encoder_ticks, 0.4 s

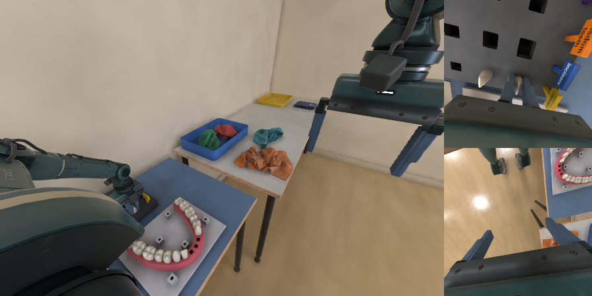R joints 125 11 -94 80 -56 98 -109, 417 6 493, 0 0 -100, 0 100 0, 110. L joints 63 92 -106 78 103 -49 -106, 261 630 54, -1 -1 -100, 100 5 -1, 17. Torso joints 435. Base. Camera 103 52 646, 70 49 -52, 58 -82 0
3474,2170,975,2959,1410,3166,802,110,2761,3091,839,2931,3217,1495,840,17,435,0,0,2048

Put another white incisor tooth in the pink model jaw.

3474,2170,975,2959,1410,3166,802,110,2771,3111,856,2952,3201,1470,848,13,435,0,0,2048
